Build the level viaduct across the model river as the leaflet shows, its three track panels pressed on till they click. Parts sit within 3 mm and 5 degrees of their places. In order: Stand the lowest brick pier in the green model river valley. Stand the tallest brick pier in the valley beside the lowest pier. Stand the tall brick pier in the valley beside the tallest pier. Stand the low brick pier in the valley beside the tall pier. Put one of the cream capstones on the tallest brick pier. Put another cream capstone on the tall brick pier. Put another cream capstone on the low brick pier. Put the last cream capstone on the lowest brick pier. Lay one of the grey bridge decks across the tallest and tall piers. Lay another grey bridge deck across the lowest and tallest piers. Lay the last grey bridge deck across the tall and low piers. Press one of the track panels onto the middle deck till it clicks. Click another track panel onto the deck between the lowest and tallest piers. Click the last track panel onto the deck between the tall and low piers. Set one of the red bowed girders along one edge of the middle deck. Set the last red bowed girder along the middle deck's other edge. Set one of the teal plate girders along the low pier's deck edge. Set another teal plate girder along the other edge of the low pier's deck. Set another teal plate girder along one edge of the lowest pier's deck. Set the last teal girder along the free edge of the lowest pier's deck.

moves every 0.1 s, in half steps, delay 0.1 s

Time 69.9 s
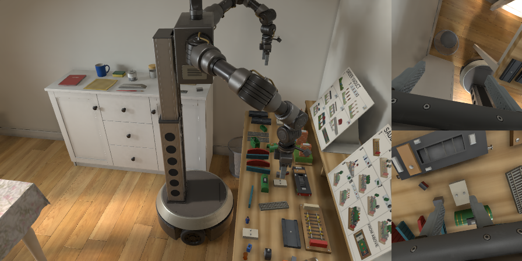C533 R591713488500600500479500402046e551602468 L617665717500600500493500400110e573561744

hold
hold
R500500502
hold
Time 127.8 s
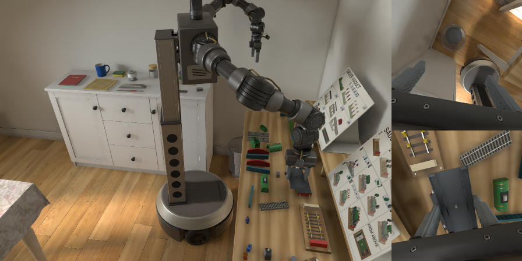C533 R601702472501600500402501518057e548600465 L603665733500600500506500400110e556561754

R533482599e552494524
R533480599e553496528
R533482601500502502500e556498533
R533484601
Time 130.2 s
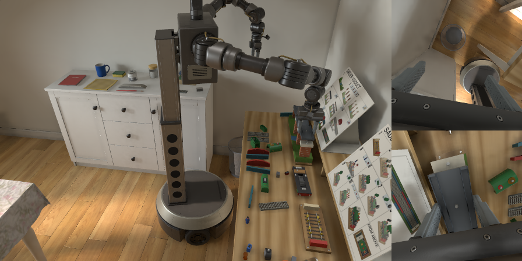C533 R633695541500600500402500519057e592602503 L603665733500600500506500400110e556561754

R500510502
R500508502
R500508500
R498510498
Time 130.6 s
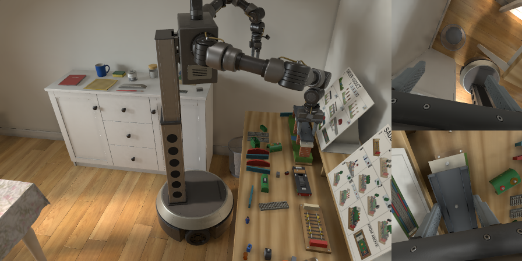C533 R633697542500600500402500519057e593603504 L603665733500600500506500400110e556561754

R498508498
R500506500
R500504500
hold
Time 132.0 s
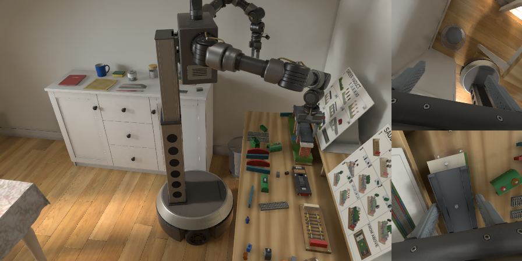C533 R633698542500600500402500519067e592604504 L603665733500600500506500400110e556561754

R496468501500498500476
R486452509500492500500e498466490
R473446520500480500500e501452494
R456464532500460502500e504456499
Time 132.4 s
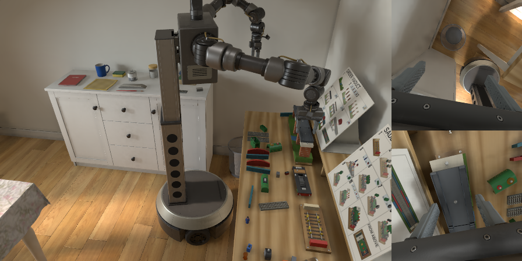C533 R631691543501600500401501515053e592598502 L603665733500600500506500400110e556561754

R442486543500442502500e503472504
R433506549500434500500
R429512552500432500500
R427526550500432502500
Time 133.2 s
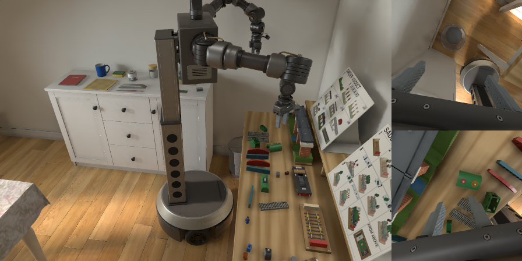C533 R605696561500600500425500434043e595600508 L603665733500600500506500400110e556561754

R429556552500434500500e519544551
R438552544500442500500e509558541
R450548535500452502500e503554534
R466542523500468502500
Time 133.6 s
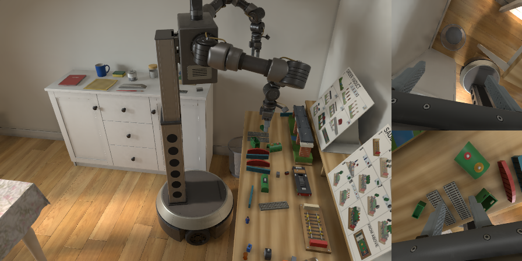C533 R591707572500600500463500407043e599610519 L603665734500600500506500400110e556561754

R480534512500484500500
R493518506
R498506500
R500500500502500500500
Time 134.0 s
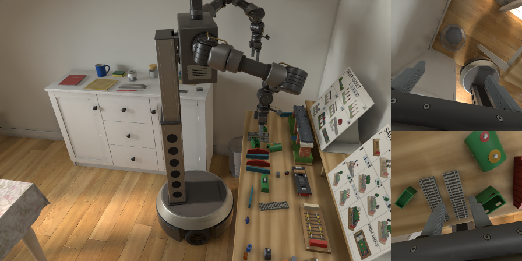C533 R586714575500600499479499402043e599617523 L603665733500600500506500400110e556561754

hold
hold
R502510500
R502524500500498500500
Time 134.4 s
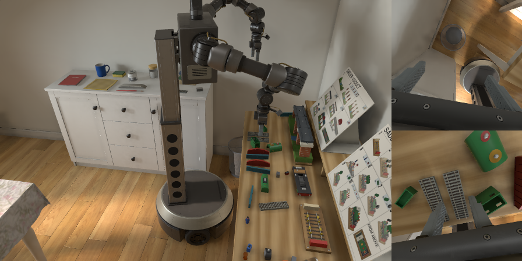C533 R586715575500600500479500402043e598617522 L603665733500600500506500400110e556561754

R500540500500496500500
R500548500500496498500
R500540500
R500528500
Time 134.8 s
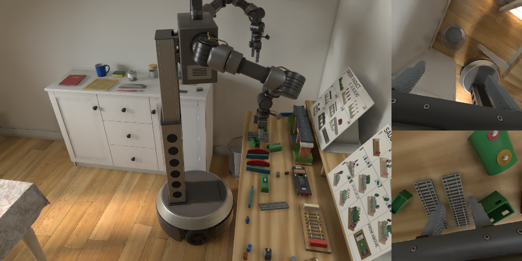C533 R586722575500600500481500402043e597622523 L603665733500600500506500400110e556561754

R498514500500500500500
hold
hold
R500498500500500500460
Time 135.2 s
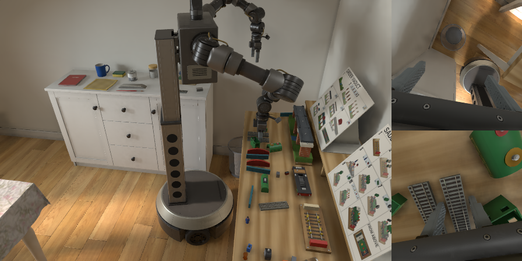C533 R586726575500600500481500402043e596625524 L603665733500600500506500400110e556561754

R500498498500500500460
R500500500500500500460
R500500500
hold
hold
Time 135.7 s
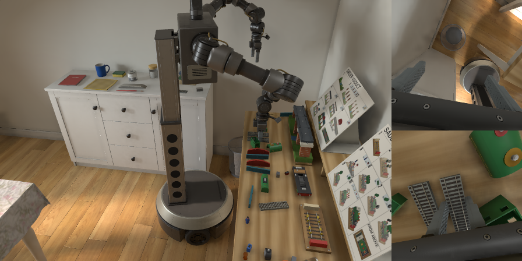C533 R586726575500600500481500402032e596625523 L603665733500600500506500400110e556561754

R500484500
R502464500
R508438498
R516420497500504502500e517434492
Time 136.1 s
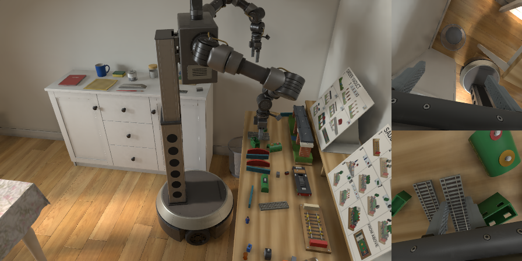C533 R586721575500600500481500402032e597622523 L603665733500600500506500400110e556561754

R532424495500524502500
R546440495500546502500
R562450491498562500500
R574454491498568500500
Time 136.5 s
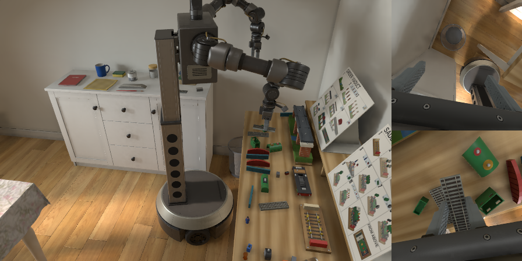C533 R596704574500600500453500412032e599608520 L603665733500600500506500400110e556561754

R578454490500568500500
R580454490500568500500
R576460490500568500500
R572466491500568498500e506466507
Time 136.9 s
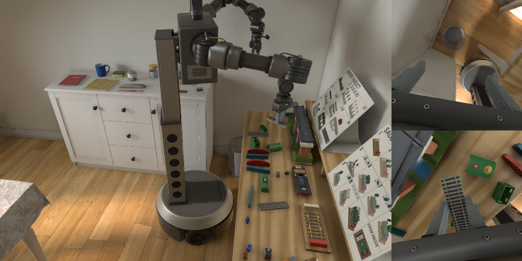C533 R611696572500600500419500441032e599603518 L603665733500600500506500400110e556561754

R578474490500568498500e510460516
R586480490500568498500e511472524
R583488489500568500500
R574494491500562500500
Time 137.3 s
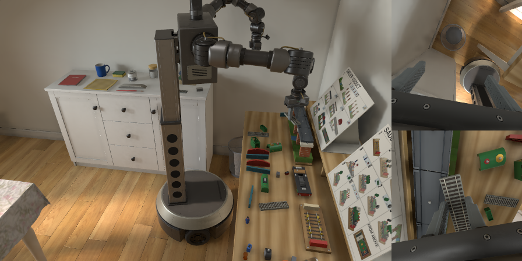C533 R628691570500600500401500488032e601597521 L603665733500600500506500400110e556561754

R554500493500546498500
R536498495500530498500
R516498497500514500500
R504500499500504500500
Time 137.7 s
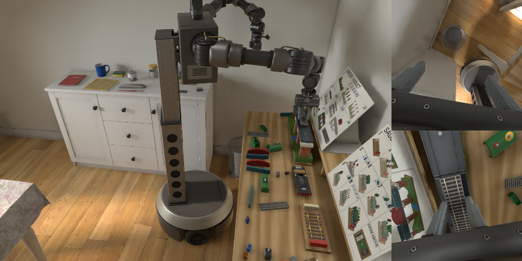C533 R638691569500600500402500519032e602598525 L603665733500600500506500400110e556561754

hold
hold
R500502500
R502504500
R500510500500502500500
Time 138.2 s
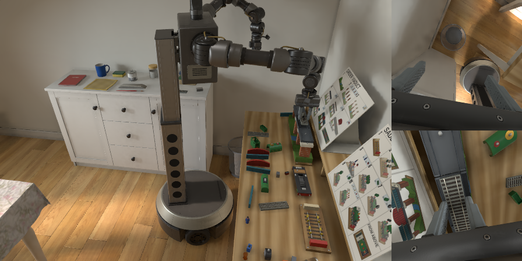C533 R639691569500600500402500519032e602598526 L603665733500600500506500400110e556561754

R500516500
R500516500
R500512500
R500508500
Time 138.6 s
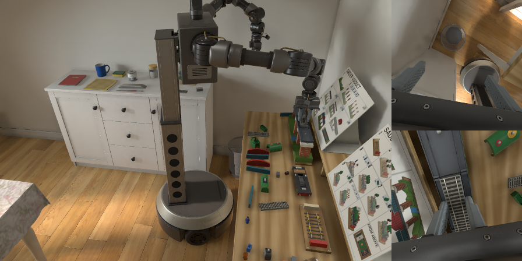C533 R639694569500600500402500520032e602600527 L603665733500600500506500400110e556561754

R500506500
R500506500
hold
hold
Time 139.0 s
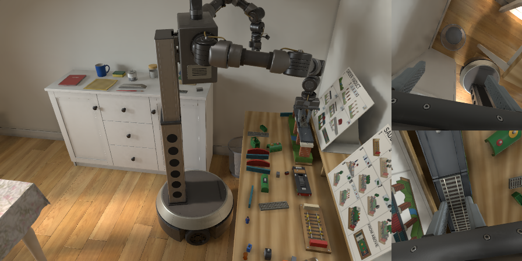C533 R639694569500600500402500520032e603601527 L603665733500600500506500400110e556561754

R500510500
R500514500
R500518498
R500522498
R500522498
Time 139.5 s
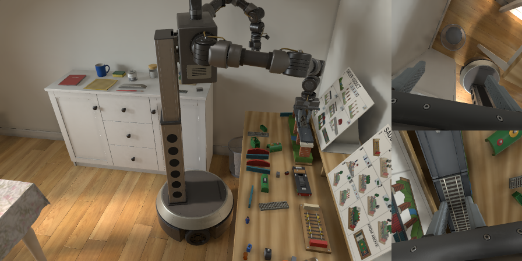C533 R639695569501600500402500520032e602601527 L602665734500600500506500400110e556561754

R500522498
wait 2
R500512498
R500504498500498500511
R500500498
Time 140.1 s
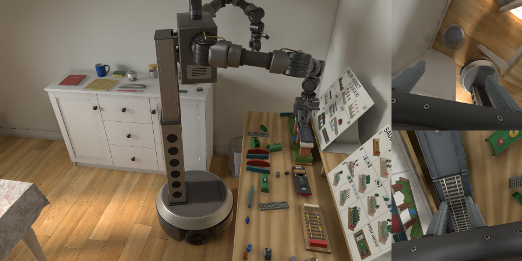C533 R639695569500600500402500520032e602601527 L603665733500600500506500400110e556561754

R500500500500500500500
hold
hold
R500498500
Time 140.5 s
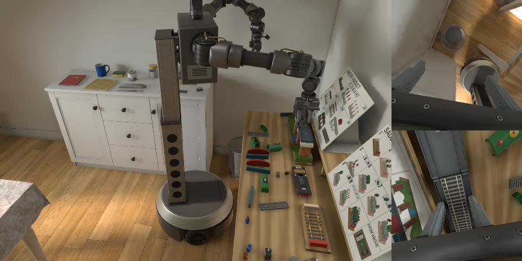C533 R639695569500600500402500520043e602601527 L603665733500600500506500400110e556561754

hold
hold
hold
R496484501
R488470502500496500500
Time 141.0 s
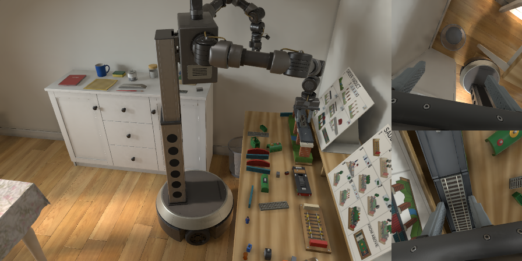C533 R638694569500600500402500520043e602600526 L603665733500600500506500400110e556561754

R471472510500476500500
R451484518500454502500
R430502527500442502500e498492492
R419518531500436500500e499502496
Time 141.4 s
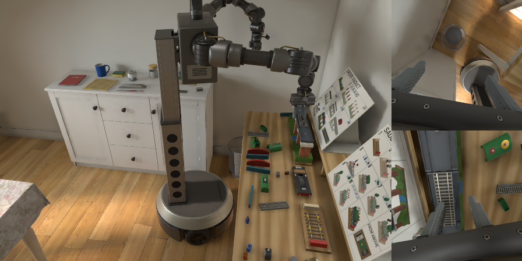C533 R631690572500600500400500497043e602597524 L603665733500600500506500400110e556561754

R420532529500434500500e501512504
R424538528500430500500e502518512
R424546528500430502500e504524522
R421550531500430502500
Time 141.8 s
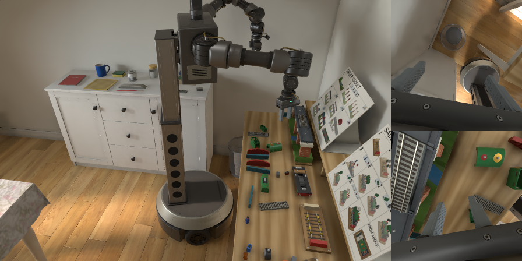C533 R614697578500600500414500449043e602599525 L603665733500600500506500400110e556561754

R419552531500430500500
R417552532500430500500
R419550531500432500500
R426544528500438500500
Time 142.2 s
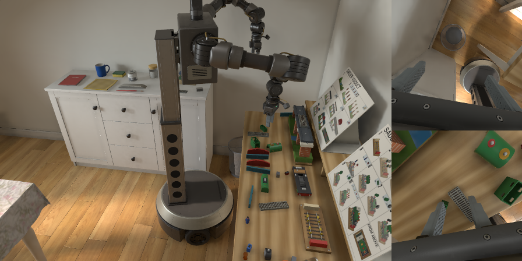C533 R595709585500600500456500410043e603609534 L603665733500600500506500400110e556561754

R443534522500452500500
R464524514500468500500
R483510506
R494504501500496502500
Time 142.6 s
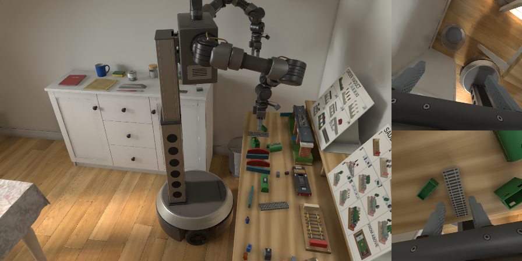C533 R587714589500600500480500402043e603614538 L603665733500600500506500400110e556561754

hold
hold
R500510500
R500524500
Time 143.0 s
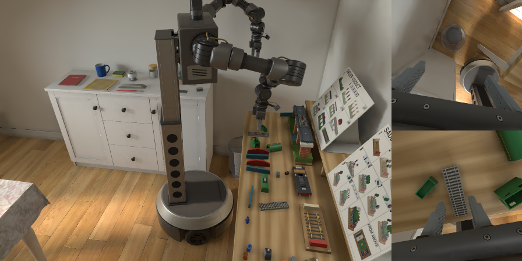C533 R586715589500600500481500402043e603615539 L603665733500600500506500400110e556561754

R500540500500500498500
R500548500e493530506
R500540498
R500526498
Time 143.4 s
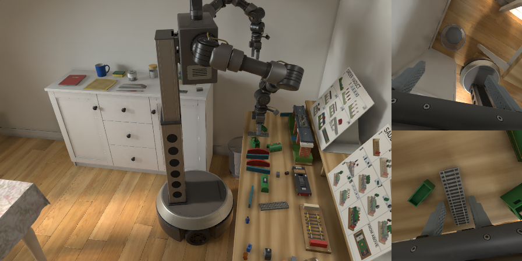C533 R586724589500600500481500402043e601621540 L603665733500600500506500400110e556561754

R500512500
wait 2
R500500500500500500460
R500500500500500500460
R500500500500500500460
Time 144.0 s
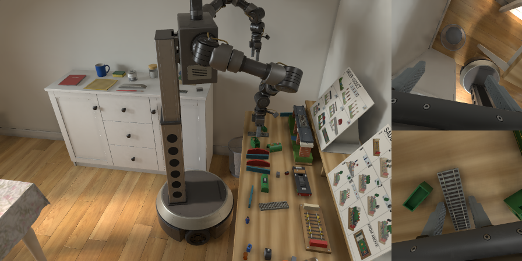C533 R586726589500600500481500402043e601622540 L603665733500600500506500400110e556561754

R500500500500500500461
hold
hold
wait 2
R500484500
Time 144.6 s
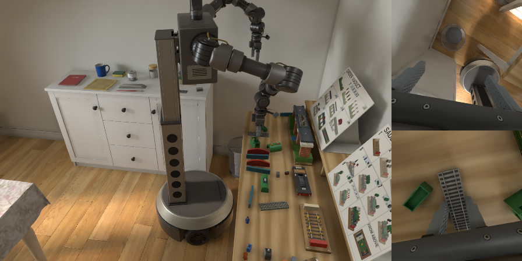C533 R586726589500600500481500402032e601622540 L603665733500600500506500400110e556561754

R500464500
R509436502
R519418502500504502500
R536422507500526502500
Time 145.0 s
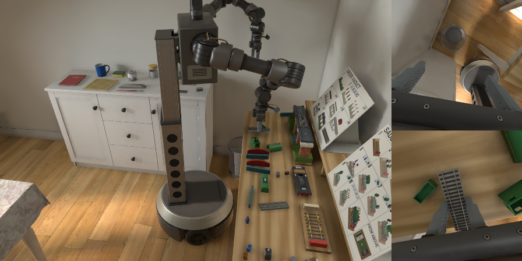C533 R588713589500600500479500402032e603613538 L603665733500600500506500400110e556561754

R553438511500550500500e509448496
R573446516500564500500e507456505
R585450517500568500500e506462509
R592450518500570500500e506462509
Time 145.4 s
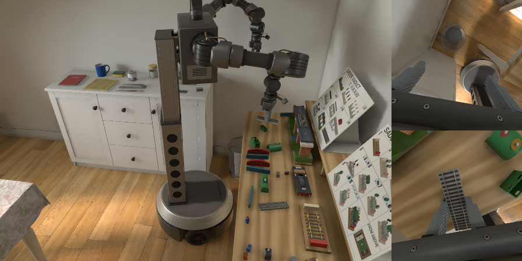C533 R600703592500600500446500416032e604606538 L603665733500600500506500400110e556561754

R592450518500570500500
R585454517500566500500
R581460516500564498500
R583472515500564498500e506474540
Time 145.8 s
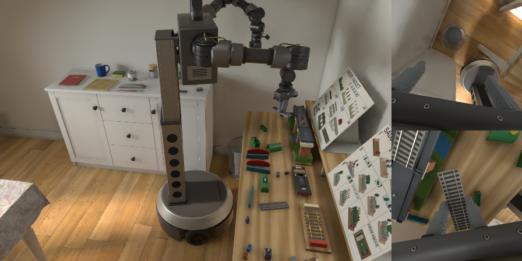C533 R619692595500600500412500453032e605599541 L603665733500600500506500400110e555561754

R590480518500566500500e505476552
R592490518500566498500
R581500518500562498500
R562502514500548498500
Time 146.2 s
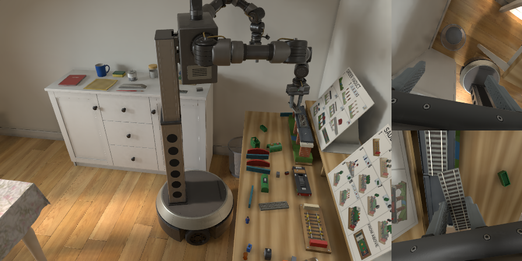C533 R638689599500600500400500500032e606596551 L603665733500600500506500400110e556561754

R540502506500530500500
R518502500500514498500
R504500499
hold
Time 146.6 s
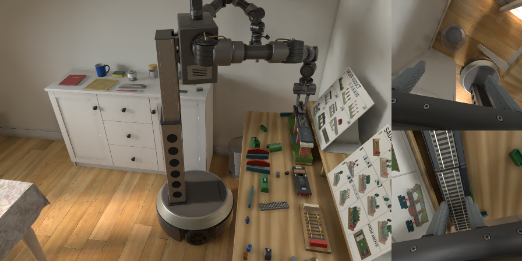C533 R645689600500600500402500519032e606598559 L603665733500600500506500400110e556561754

hold
R498506502500500502500
R499510504
R499514504
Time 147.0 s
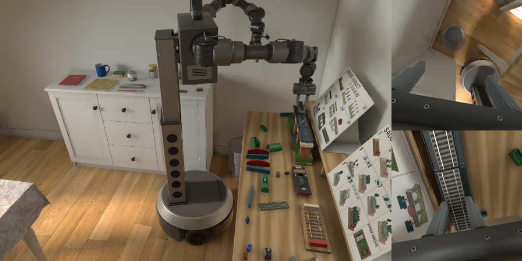C533 R645690601500600500402500519032e606598559 L603665733500600500506500400110e556561754

R500516500
R500514498
R500510498
R500508498
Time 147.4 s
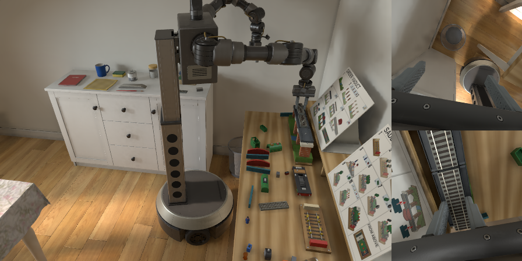C533 R645693601500600500402500519032e606601560 L603665733500600500506500400110e556561754

R500510498
R500508500
R500508500
hold
